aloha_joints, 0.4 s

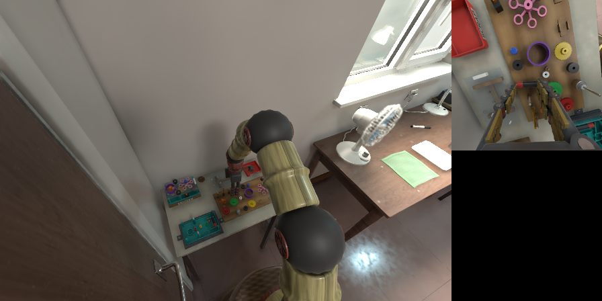R joints -3 31 34 85 0 29 -85, 610 35 43, -1 0 -100, -100 2 1, 48. Torso joints 265. Camera 59 179 976, 66 -12 -74, -17 -99 0
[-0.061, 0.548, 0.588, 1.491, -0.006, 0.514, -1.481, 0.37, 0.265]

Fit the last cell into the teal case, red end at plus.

[-0.110, 0.416, 0.558, 1.566, -0.007, 0.600, -1.462, 0.26, 0.266]
